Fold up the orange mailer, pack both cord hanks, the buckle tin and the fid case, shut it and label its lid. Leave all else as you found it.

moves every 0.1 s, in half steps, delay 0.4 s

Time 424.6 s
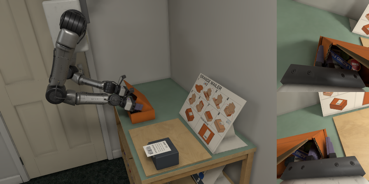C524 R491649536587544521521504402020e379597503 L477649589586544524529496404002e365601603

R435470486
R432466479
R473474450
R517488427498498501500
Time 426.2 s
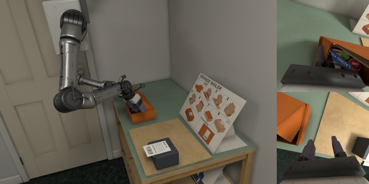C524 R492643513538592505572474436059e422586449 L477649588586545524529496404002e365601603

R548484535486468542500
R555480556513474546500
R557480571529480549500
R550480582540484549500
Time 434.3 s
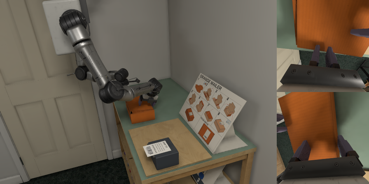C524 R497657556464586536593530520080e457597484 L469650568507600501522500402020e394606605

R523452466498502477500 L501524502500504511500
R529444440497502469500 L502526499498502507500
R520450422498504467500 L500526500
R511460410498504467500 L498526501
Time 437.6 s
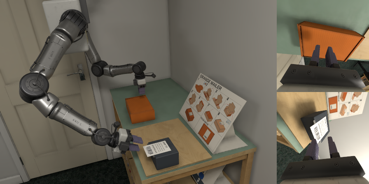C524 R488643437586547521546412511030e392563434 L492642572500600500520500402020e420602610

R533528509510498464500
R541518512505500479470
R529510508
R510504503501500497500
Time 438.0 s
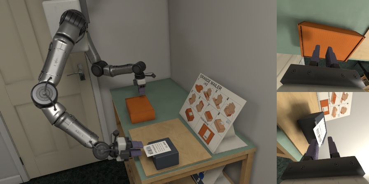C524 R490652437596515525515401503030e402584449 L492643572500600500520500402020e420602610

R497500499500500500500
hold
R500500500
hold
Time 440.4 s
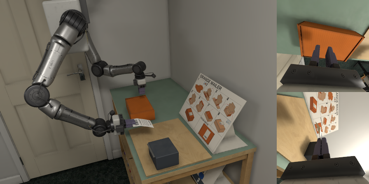C524 R481641485597509523509400502000e377583463 L492642572500600500520500402020e420603610

R492502608
R491504606501502502500
R491504606
R492504608499500503500
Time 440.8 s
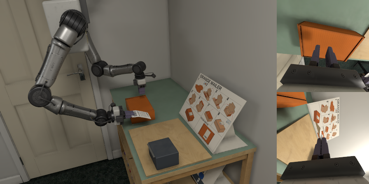C524 R479642509597511522511401502000e372589481 L492642572500600500520500402020e420603610

R493504605499500503500e499506577
R493504601499502503500e504504571
R497508587e510506556
R506518562501500502500e523514532
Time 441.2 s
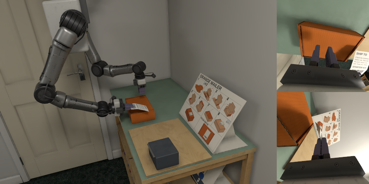C524 R477643533597512521512401502000e369592501 L492642572500600500520500402020e420603610

R514524531e527516515
R511514511
hold
hold
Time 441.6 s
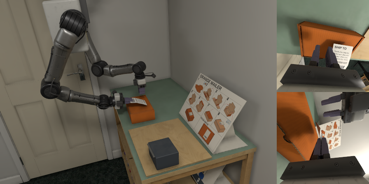C524 R476644554597514520514401503000e372594513 L492642572500600500520500402020e420602610

hold
Le505500509
Le517498528
Le525496544
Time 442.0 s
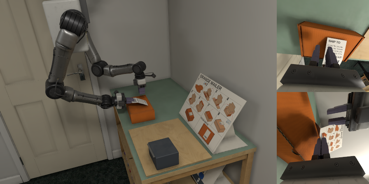C524 R478647556597514520514401502000e374595514 L492642572500600500520500402020e420602610

Le530494546
R500504500 L504502494500500500510e535490542
R497514499 L521510475500500496500e540486515
R497524499 L535520457500500489500e535484480
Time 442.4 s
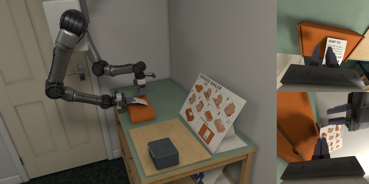C524 R478647556597514520514401502000e374595514 L492642572500600500520500402020e423602615

R497530497 L538534449501500487500
R496526500 L535544457503500486500
R496516501 L522544474501502487500
L509540490500502489500
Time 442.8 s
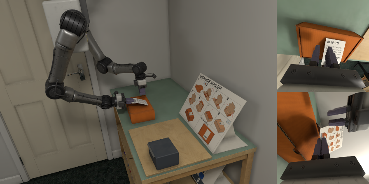C524 R477649556597514520514401502000e375596514 L495644569503600501520500402020e431599618

R500500500 L502530499
L500518500
L502512499
R500500500500500500514 L502510499
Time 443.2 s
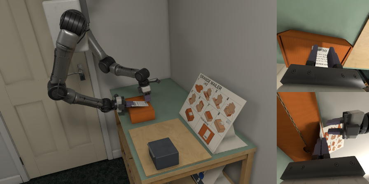C524 R477653556597514520514401502000e377597513 L502653561512599503520500402030e434597612

L501508502
hold
L500508500
hold
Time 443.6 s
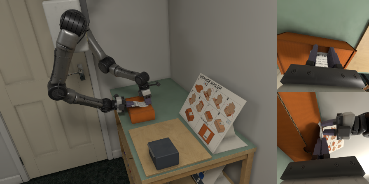C524 R477653556597514520514401503000e377597513 L502657561513599503520500402030e434597611

hold
R491500499
R459496492
R430498486
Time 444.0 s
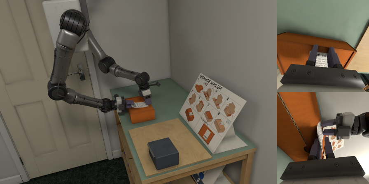C524 R477653556597514520514401502014e377597513 L502657561513599503520500402030e434597611

R435524486
R462546491
R497548499
R519536504 L496508501
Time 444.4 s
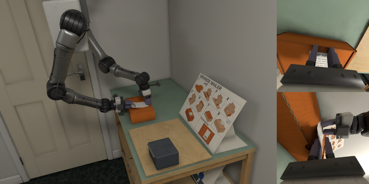C524 R471653555597514520514401502014e372594511 L502657561513599503520500402030e434597611

R516518503 L489508498
L475510497
L461510493
L455510494
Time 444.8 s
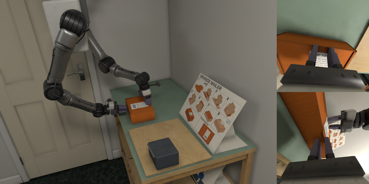C524 R465662554597514520514401502014e376596511 L502657561513599503519500402030e434597611

L455510494
R503500501 L452510492
L450510491
L450510491
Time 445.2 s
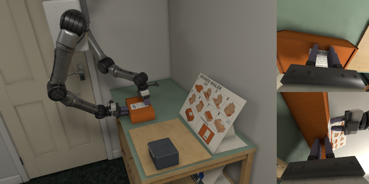C524 R466663554597514520514401502014e377597511 L498657560514599503519500402030e429599612

L452510492
L453510494e471510509
L453510494e474510510
L459510494
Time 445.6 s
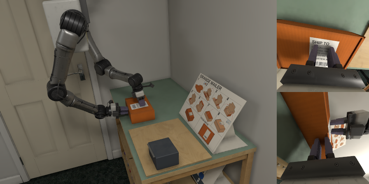C524 R466663554597514520514401502014e377597511 L489657558514599503519500402030e423602613

L468508495
R495498498500500500526 L478500498
R471492492 L482470503498498507500
R450482476e460476474 L486438514499498509530
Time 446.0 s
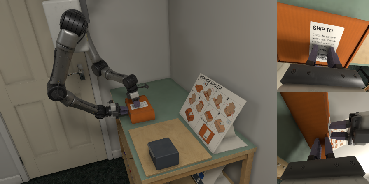C524 R466663554597514520514401502014e377597511 L481658557514599503519500402030e417604614

R452468452e451468455 L483428539497500510500
R471456434e451466444 L477438564498500511500
R485452427e457466442 L476450584498500511500
R494452427e465466443 L478462588499500509500
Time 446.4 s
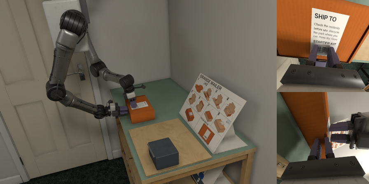C524 R462662552597514520514401502014e372594508 L477653557511599502520500402030e415605616

R497458435e475470450 L479470581499500509500
R500466449e481476462 L484476564499500509500
R500482472e490488480 L492486535
Re498496494 L498496511
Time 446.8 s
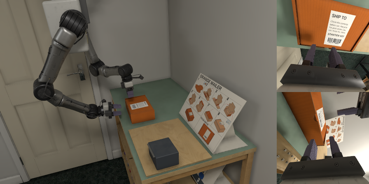C524 R456652538597514520514401502040e363586495 L471640571504600500520499402050e410606629

hold
hold
L500500500
hold
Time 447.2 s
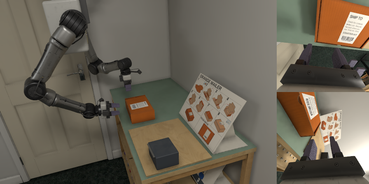C524 R456646529597514520514401502040e360583490 L468636582500600500520500402060e408605635

hold
hold
hold
hold
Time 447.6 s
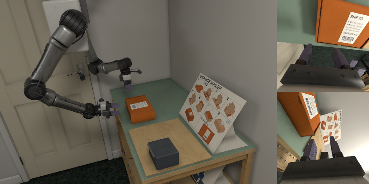C524 R456646529597514520514401502040e360583490 L468636582500600500520500402060e408605635

hold
hold
hold
hold
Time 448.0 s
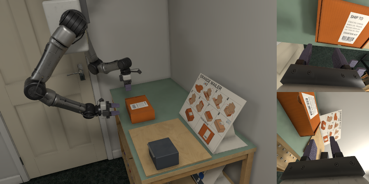C524 R456646529597514520514401502040e360583490 L468636582500600500520500402060e408605635

done
